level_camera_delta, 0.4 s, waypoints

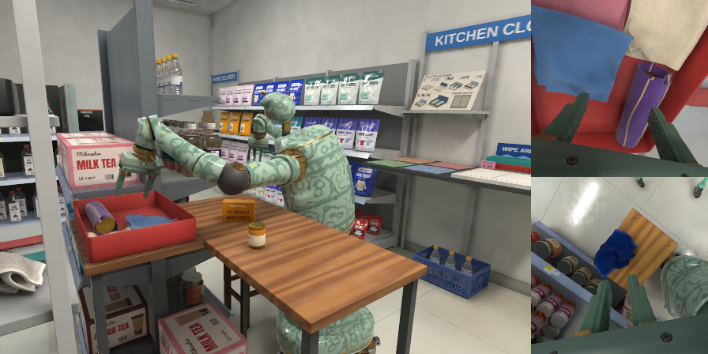R -42 262 1791, -6 99 12, 99 7 -9, 21. L -408 251 962, -34 94 5, -77 -25 -59, 73. Base. Camera 374, 0 20 98, 100 -2 0

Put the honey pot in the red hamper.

R500500501 L643499469499500495503 B500500500
